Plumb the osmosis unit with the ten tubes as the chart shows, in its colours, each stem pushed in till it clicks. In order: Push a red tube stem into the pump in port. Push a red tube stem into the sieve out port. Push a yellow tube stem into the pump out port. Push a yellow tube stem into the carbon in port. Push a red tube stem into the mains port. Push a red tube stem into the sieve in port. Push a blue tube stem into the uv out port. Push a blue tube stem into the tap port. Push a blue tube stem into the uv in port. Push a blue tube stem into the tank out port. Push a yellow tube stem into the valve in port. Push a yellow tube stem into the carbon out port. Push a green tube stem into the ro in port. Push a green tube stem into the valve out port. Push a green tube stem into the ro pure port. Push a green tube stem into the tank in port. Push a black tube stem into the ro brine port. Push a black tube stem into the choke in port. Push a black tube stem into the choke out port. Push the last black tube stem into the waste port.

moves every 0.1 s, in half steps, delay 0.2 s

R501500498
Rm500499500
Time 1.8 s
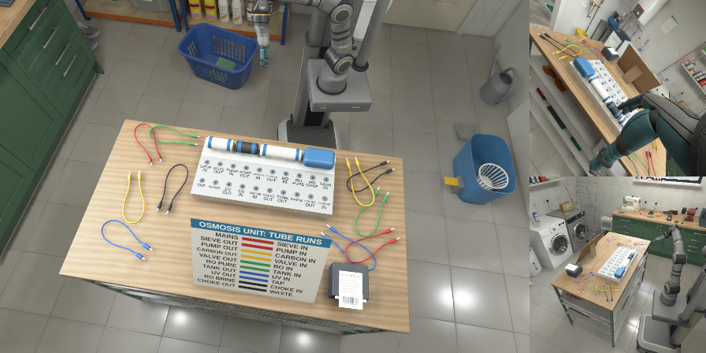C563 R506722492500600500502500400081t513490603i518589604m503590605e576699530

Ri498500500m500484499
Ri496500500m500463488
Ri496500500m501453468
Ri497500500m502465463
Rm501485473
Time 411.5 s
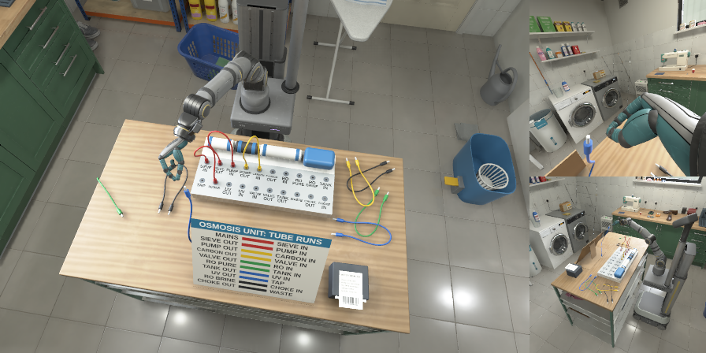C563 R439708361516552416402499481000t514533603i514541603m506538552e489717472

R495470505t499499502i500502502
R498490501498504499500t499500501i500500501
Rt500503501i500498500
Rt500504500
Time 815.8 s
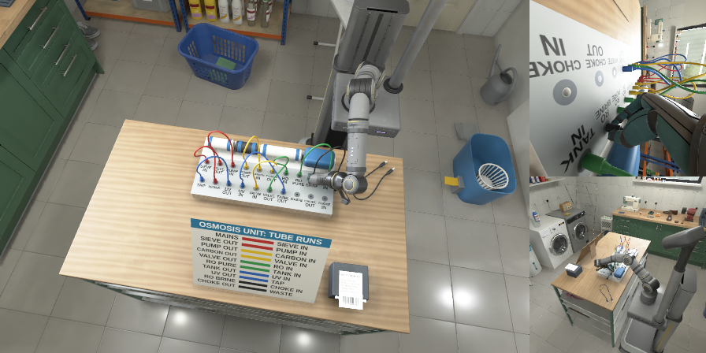C563 R554782396501579562400499502002t508530604i513552606m506538552e586711440

Rt501498500i500502500
Rt502491500i500508499m500499504
Rt503490500i500510498m500499503
Ri500510498m500499506
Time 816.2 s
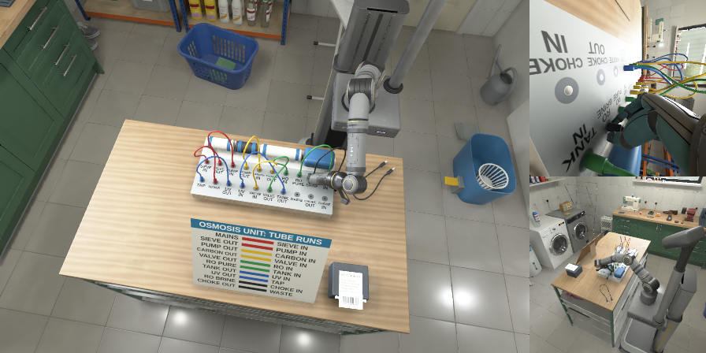C563 R554782396501579562400500503005t509528604i513554606m506538553e586711440

Rt502496500i500506499m500500505
Ri500499500m500500505
Ri500497501m500500504
hold
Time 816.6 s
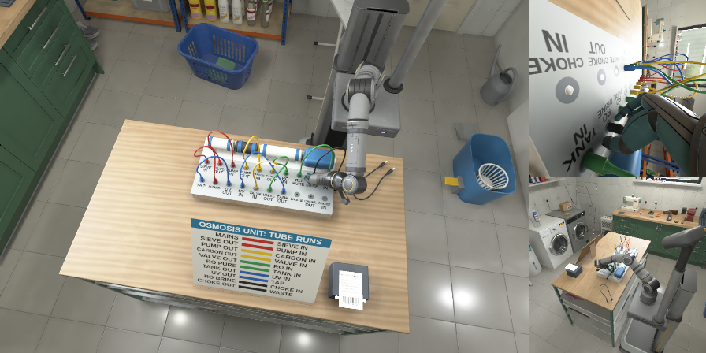C563 R554783396501579562400500503019t512519604i513564604m506536559e586711440

hold
Ri500499500
hold
R500492494498500499500
R499482481494498500500
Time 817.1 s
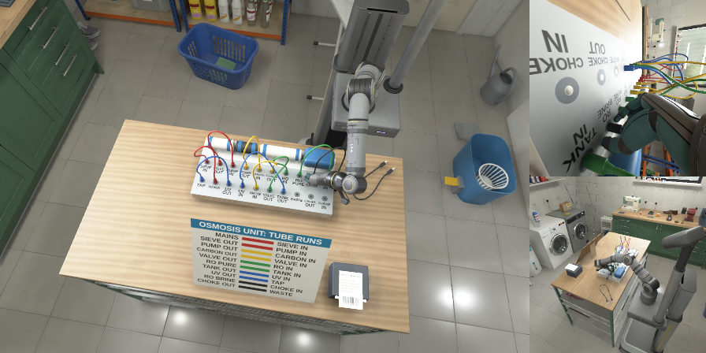C563 R554783396501579562400500503018t512518604i513561605m506536562e586711440

R502466465490492499500
R506454450487488501500
R518442437489482503500
R534436424494476507500
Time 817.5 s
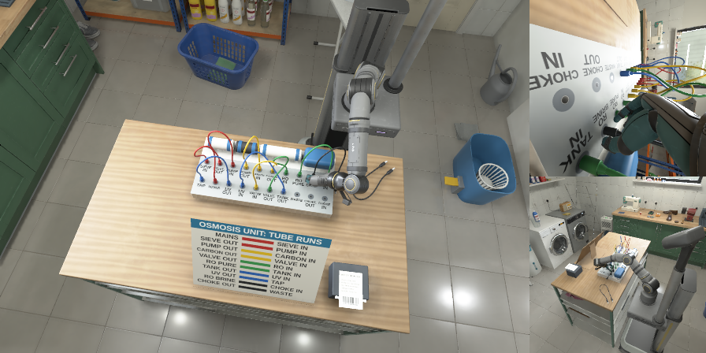C563 R554778391499582558400500499018t512518604i513561605m506536562e587710440

R552440427495468511500
R566454444490460512500
R572472464484452512500
R576486482480446511500
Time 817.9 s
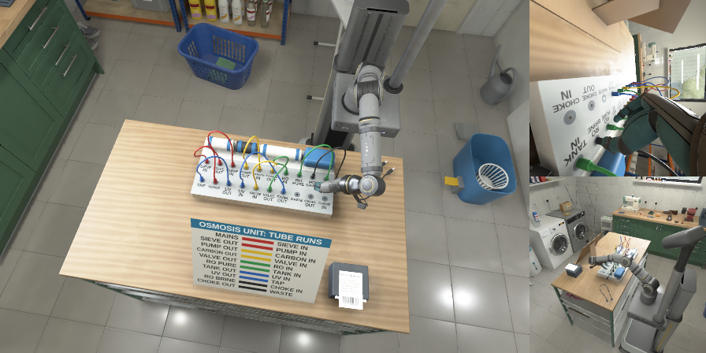C563 R562768378485584553402494482018t512518604i513561605m506536562e594710437

R578496495478444512500
R577502505476444512500e522434560
R574510517476444512500
R565518529478444510500
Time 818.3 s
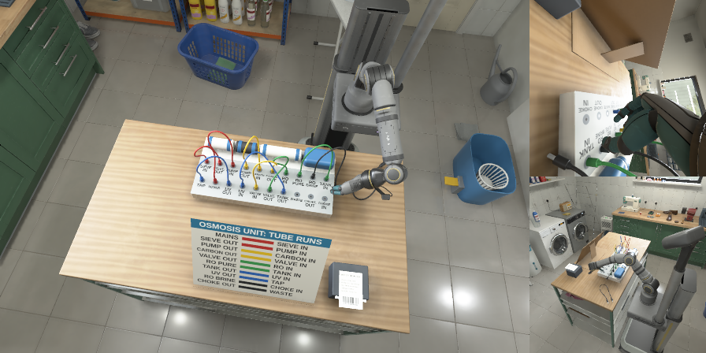C563 R575766376464587533414483452018t512518604i513561605m506536562e600697446

R551526541478444510500
R537534554478444510500
R523536558480448511500
R513538558483452510500
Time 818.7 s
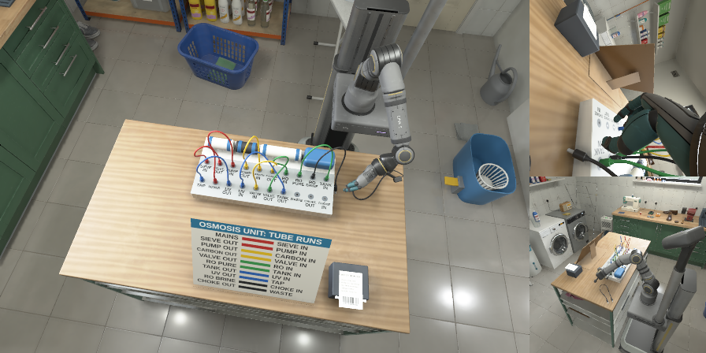C563 R584770381451587505437468429018t512518604i513561605m506536562e604688458

R507534548486460506500
R502532538488468505500
R499524527493478504500
hold
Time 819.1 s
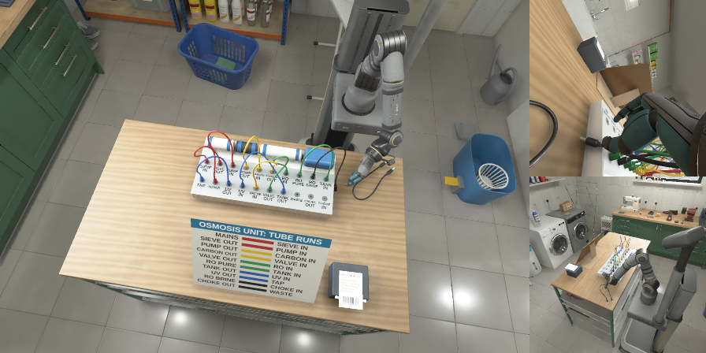C563 R586776390448584483459458419018t512518604i513561605m506536562e606684466

R499504504
hold
hold
R489518488
R478538481
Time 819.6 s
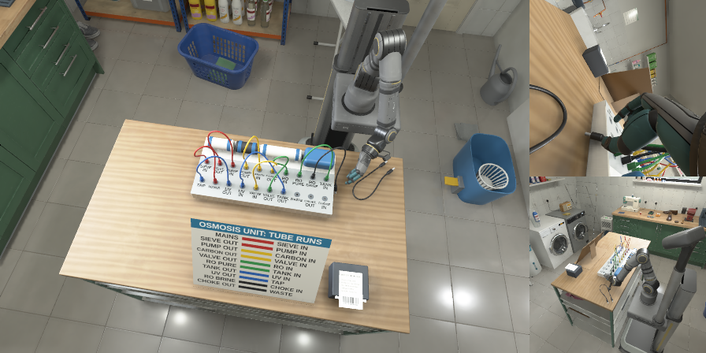C563 R586778391448583479464456418018t512518604i513561605m506536562e606684466

R467550478
R465546486499500498500
R466534495
R470524502
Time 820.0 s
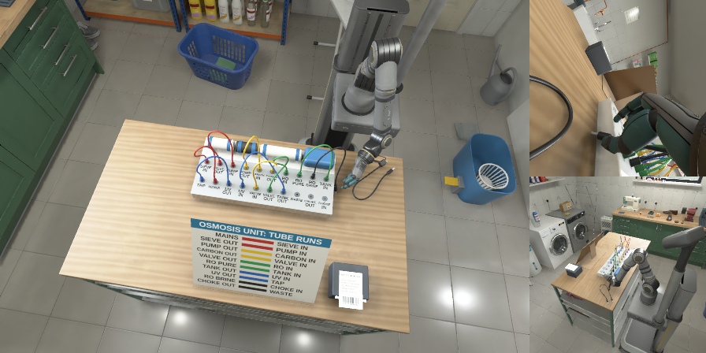C563 R582785388448583479463456418018t512518604i513561605m506536562e601689458

R477514502
R482508503
hold
hold
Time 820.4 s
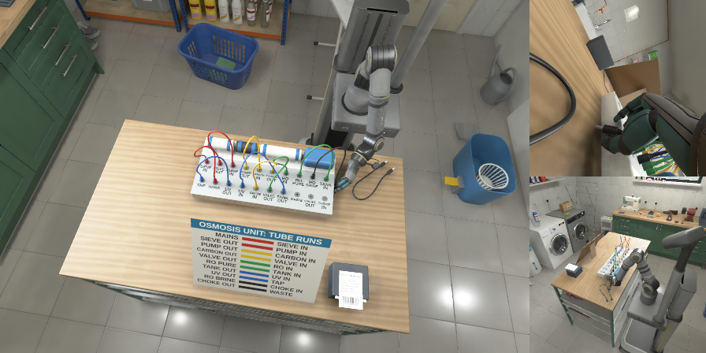C563 R577788388448583479463456418018t512518604i513561605m506536562e599690456

hold
R498500499501500502500t501504500i500496500
R496500501
Ri500496500
Rt500503500i500496500
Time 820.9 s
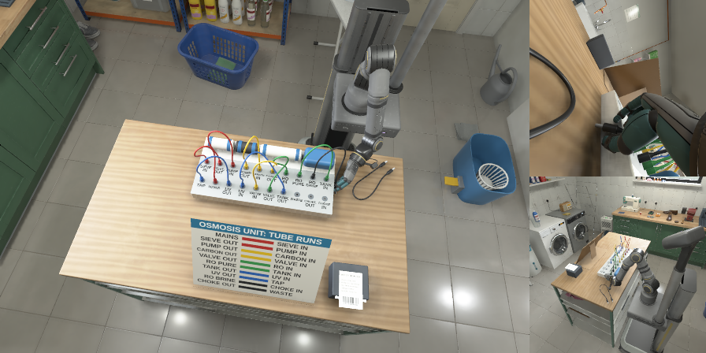C563 R577789389448583479464456418014t513521604i513558605m506536562e598691456

R498500499t500503500i500496500
Rt500503500i500496500
Rt500503500i500496500
Rt500503500i500496500
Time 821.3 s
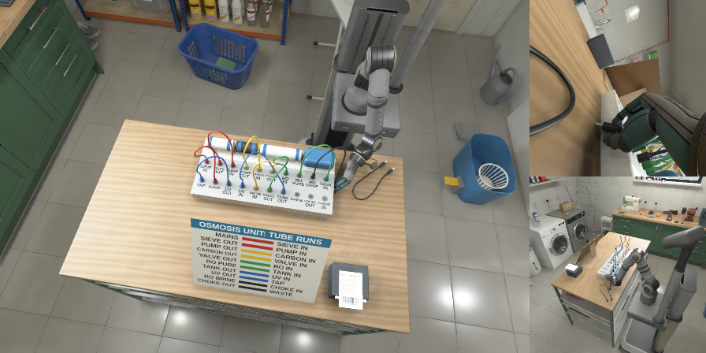C563 R576789389448583479464456418008t513524604i513553605m506536562e598691456

Rt500504500i500496500
Rt500504500i500495500
Rt500503499i500496499
Rt501511496i502488495m500500498
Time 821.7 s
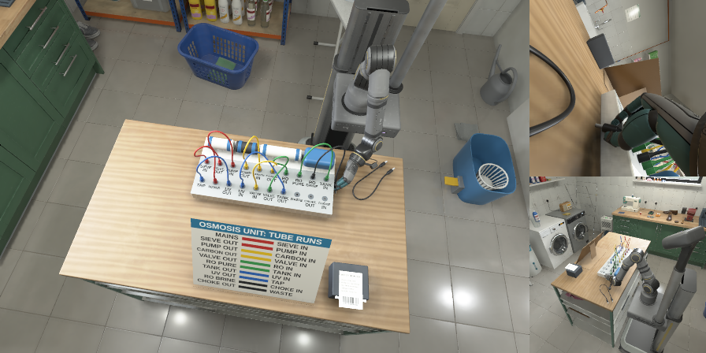C563 R576789389448583479464456418004t513527605i513550606m506536562e598691456

Rt502520492i504481491m500500497
Rt502522491i504480490
Ri504480490m500500497
Rm500500497
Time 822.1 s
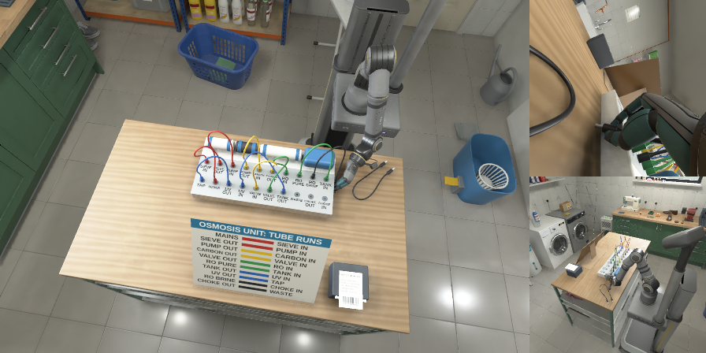C563 R577789389448583479464456418002t513528604i513548605m506536560e598691456

R501488496504506501500
R503470488510514501500m500500497
R505448476521526500500
R503434468532536499500
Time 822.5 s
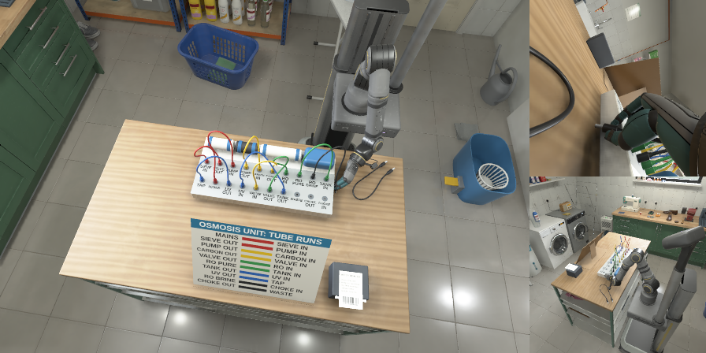C563 R577787388447583483461458418002t513528604i514548605m506536557e599690457

R495434459538544496500m500500498
R488442455540548497500
R474458453543550496500
R459472453543550496500m500501499e475566420
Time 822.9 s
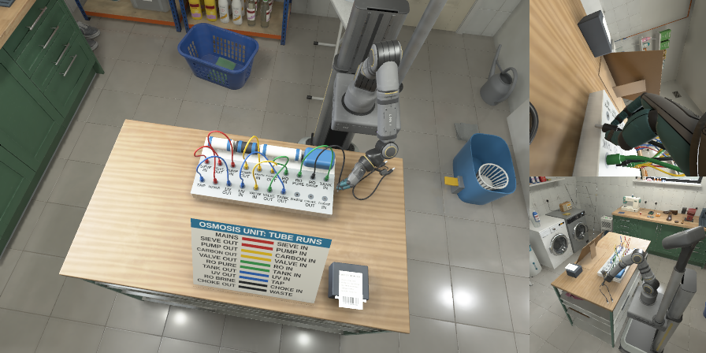C563 R576776383447584513441475423002t513528604i514548605m506537554e602690456

R449488459540548497500
R448498464536542498500
R453506474527532499500
R462510479521524500500
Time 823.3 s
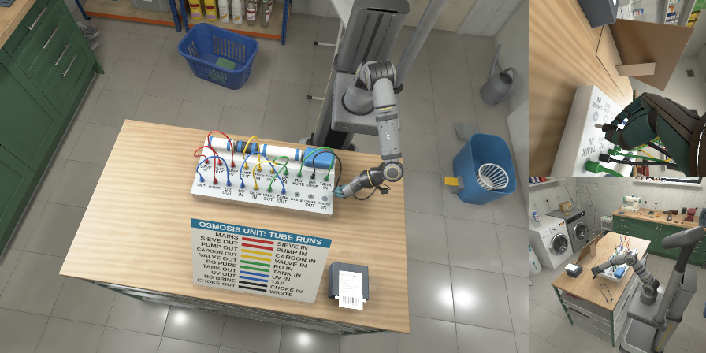C563 R569772376458577548420494440002t513528604i514548605m506537553e598702442

R472510488512516501500
R486506492
hold
hold
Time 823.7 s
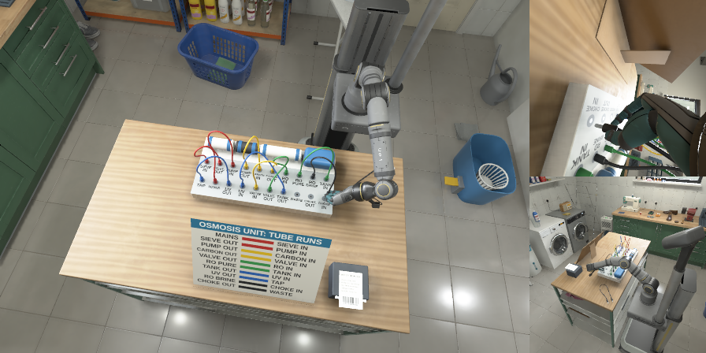C563 R564774374465572560414500449002t513528604i514548605m506537553e598712435

hold
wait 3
R496504499
R496508499
R496510499
